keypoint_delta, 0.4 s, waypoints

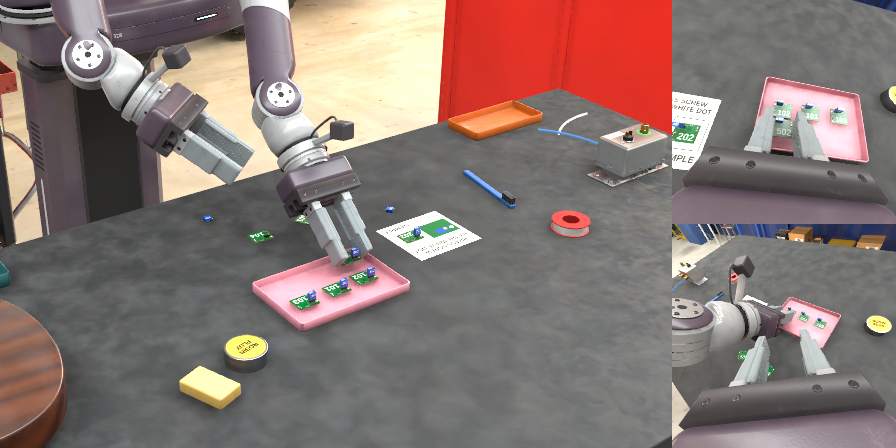R -118 581 1235, 83 53 -18, -22 1 -97, 44. L 31 690 1205, 45 65 -62, -81 0 -59, 29. Camera 1585, 1 48 88, 100 -2 0

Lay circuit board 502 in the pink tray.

R501500502 L502502501522500516476500482
